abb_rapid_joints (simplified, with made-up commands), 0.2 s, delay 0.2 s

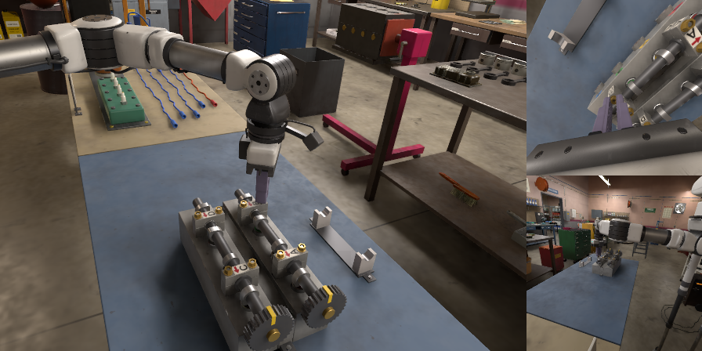R joints -10 94 91 82 86 90 157, 746 -304 127, 0 0 -100, -75 -66 0, 9. Torso joints 629. Base. Camera 357 -745 530, 56 64 -52, 77 -63 6
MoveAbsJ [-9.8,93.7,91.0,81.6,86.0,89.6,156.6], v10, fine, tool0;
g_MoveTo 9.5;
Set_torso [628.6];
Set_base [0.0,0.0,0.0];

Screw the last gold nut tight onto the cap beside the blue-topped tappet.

MoveAbsJ [-9.8,93.7,90.9,81.4,86.1,89.7,158.9], v10, fine, tool0;
g_MoveTo 19.5;
Set_base [0.0,-0.1,0.0];
